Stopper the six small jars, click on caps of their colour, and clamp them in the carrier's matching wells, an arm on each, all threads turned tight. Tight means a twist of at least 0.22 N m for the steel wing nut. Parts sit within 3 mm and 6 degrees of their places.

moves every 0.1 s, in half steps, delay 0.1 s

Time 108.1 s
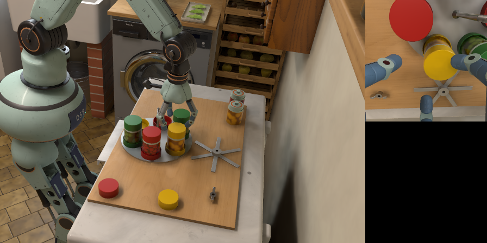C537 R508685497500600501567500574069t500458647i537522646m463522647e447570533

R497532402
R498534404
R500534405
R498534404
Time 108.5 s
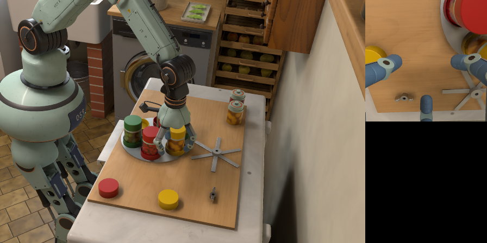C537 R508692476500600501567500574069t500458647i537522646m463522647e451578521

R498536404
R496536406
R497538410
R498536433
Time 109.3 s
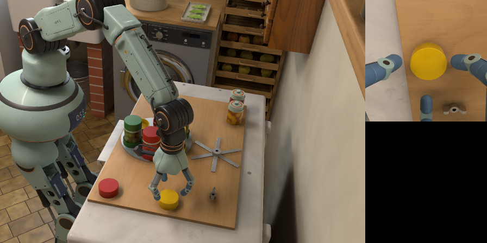C537 R507705447500600500567500574069t500458647i537522646m463522647e455598501

hold
R500502500
R501518504
R499534506
R501540504
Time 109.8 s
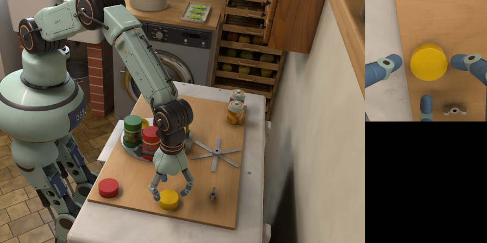C537 R507706447500600500567500574069t500458647i537522646m463522647e455598501

R500538500t500505500i496497500m504497500
R500530498
R500518500t500505500i496497500m504497500
R500510500t500505500i496498500m505497500
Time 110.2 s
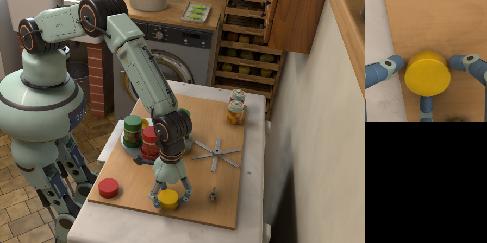C537 R507714448500600500567500574063t500461647i535520647m466520647e457602499

Rt500505500i496498500m505497500
R500500500t500505500i496498500m505497500
Rt500502500i500501500m500500499
Rt500514496i482490494m519489493
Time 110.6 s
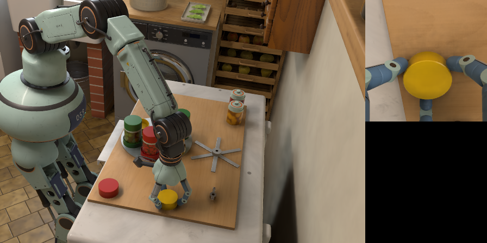C537 R507715448500600500567500574055t500466647i532518647m469518647e457603499

Rt500528488i465480482m535480481
Rt500537480i455474468m545474468
hold
R500498502i456475469
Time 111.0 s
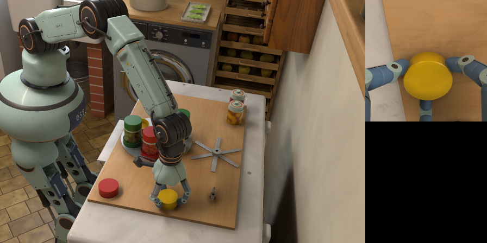C537 R507716448500600500567500574051t500469646i530517646m470517646e457603499

R504486507
R510474518
R525470545
R540470573
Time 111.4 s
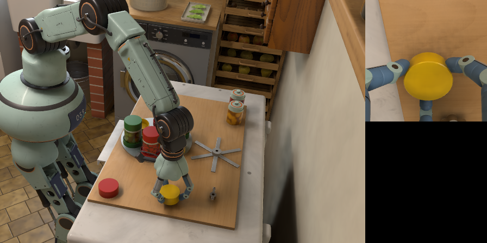C537 R509711453500600500567500574051t500469646i530518646m470517646e458599503

R547472587
R550474591
R551476593
R551476593
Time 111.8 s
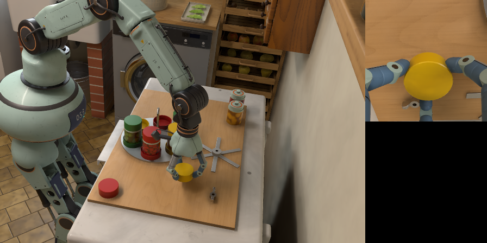C537 R519706470500600499567500574051t500469645i530518646m470517646e461594511

R553476592t500534482m545476469
R550476591
R550476591
R551476593
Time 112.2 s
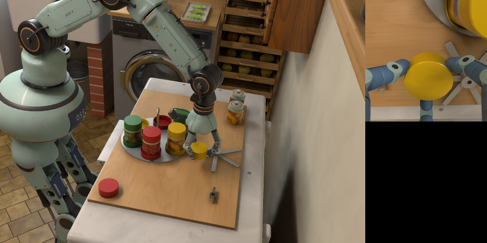C537 R530700490500600499567501574051t500470645i530518646m471517646e464591522

R551476593
R550476591
R552476590
R551478593
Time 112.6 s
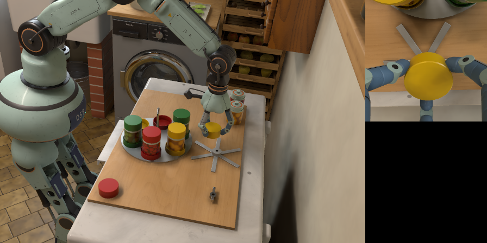C537 R541695510500600499567501574051t500470645i530518646m471518646e468590533

R549478593
R551476593
R550476591502500500500
R550478591
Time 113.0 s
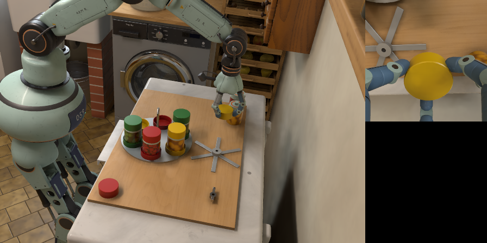C537 R552690531500600499567501574051t500470645i530518646m471518646e473593543

R550480591i455476469
R550480589
R539486571
R527494551
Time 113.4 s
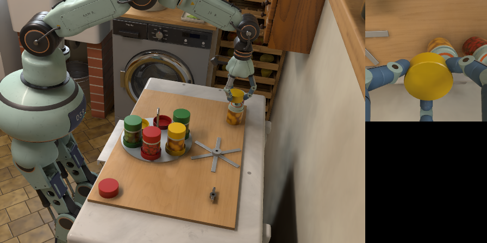C537 R563685550500600500567500574051t500470645i530518646m470518646e478600552

R514498525
hold
hold
hold
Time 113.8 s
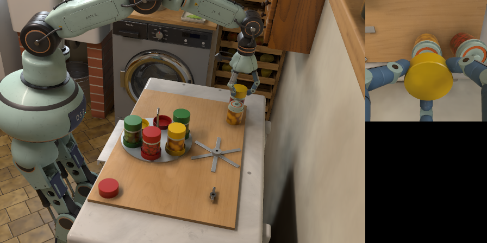C537 R566685555500600500567500574051t500470645i530518646m470517646e481604555

R500500500
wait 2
R501524498
R501548498
R501548498
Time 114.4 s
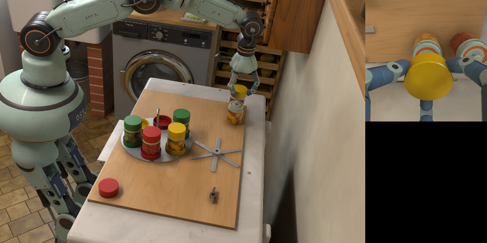C537 R566687555500600500567500574051t500470645i530518646m470517646e481605555

R500534500
R500526500
R498522500
R500512500
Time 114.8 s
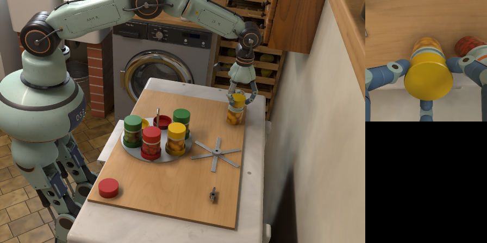C537 R566695555500600500567500574051t500470645i530518646m470517646e482608555

hold
R500500500m545476469
hold
R500502500
R500510500
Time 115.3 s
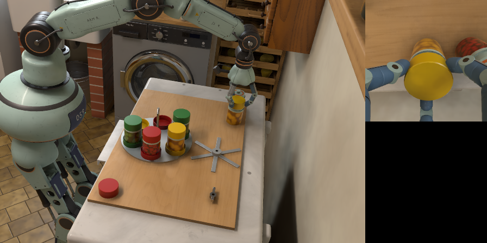C537 R566697555500600500567500574051t500470645i530518646m470518646e483609555

R500518500
R500522500
R500524500
R500526500
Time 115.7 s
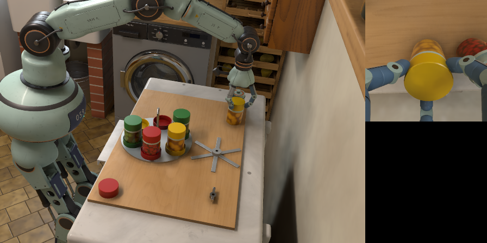C537 R566699555501600500567499574051t500470645i530518646m470518646e483609555

Ri457474470m544474469
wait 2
R500506500
R496490499
R476478495
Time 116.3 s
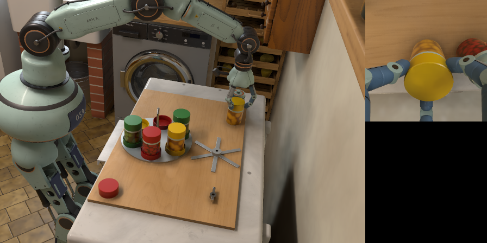C537 R566699555501600500567499574050t500470645i530518646m470517646e483609555

R451468491
R423468489
R406472485
R400474485
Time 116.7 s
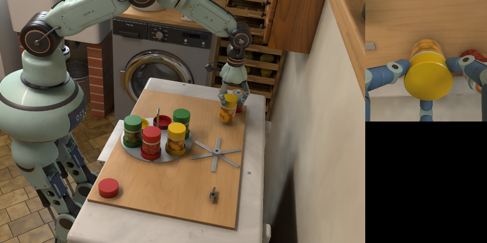C537 R556694553501600500567500574050t500470645i530518646m470517646e476596554

R400476485
R399480483
R399482483
R401484482
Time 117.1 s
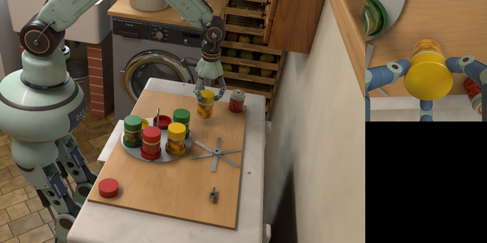C537 R534690549501600500567499574050t500470645i530518646m470517646e461578552

R399484483
R398486479
R400488476
R403488472
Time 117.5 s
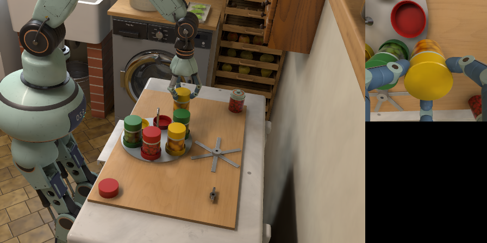C537 R511687545501600500567499574050t500470645i530518646m470517646e446566551

R404488469
R403488465
R407490464
R428494472
